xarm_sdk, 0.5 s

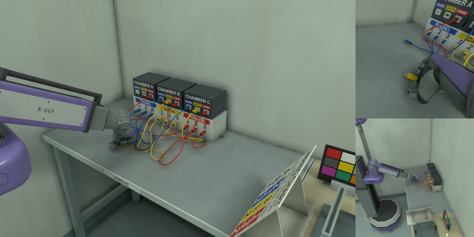R 546 204 760, -22 32 -92, 87 49 -4, 7, tips 17 29 104, 18 66 105, 7 36 87, -9 32 79, -18 32 70. Base. Camera 7 -732 1423, 62 64 -46, 71 -70 -2
arm.set_servo_cartesian([545.8, 204.2, 760.1, -177.5, -22.9, 118.2])
arm.set_gripper_position(60)
arm.move_thumb(17.5, 29.4, 104.0)
arm.move_index(17.9, 65.6, 104.8)
arm.move_middle(6.7, 36.3, 87.1)
arm.move_ring(-8.8, 31.6, 78.7)
arm.move_little(-18.3, 32.1, 70.4)
base.move(0.0, 0.0, 0.0)

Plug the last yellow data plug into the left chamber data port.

arm.set_servo_cartesian([545.1, 204.3, 752.3, -177.5, -22.9, 118.2])
arm.set_gripper_position(0)
arm.move_thumb(17.9, 35.7, 101.9)
arm.move_index(19.0, 58.1, 102.5)
arm.move_middle(6.6, 35.3, 84.1)
arm.move_ring(-8.8, 30.6, 75.7)
arm.move_little(-17.3, 31.6, 67.9)
